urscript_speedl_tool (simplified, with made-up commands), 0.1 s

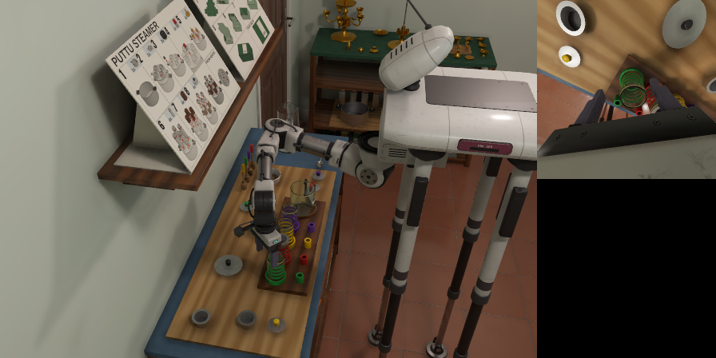R -32 1169 1145, 1 100 0, -53 1 85, 78. Base. Camera 2113, -1 60 80, 100 2 0

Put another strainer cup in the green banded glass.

speedl(in_tool([0.176, -0.119, 0.088, 0.00, 0.00, 0.00]), a=5)
rq_move(73)
set_base([0.000, 0.000, 0.00])
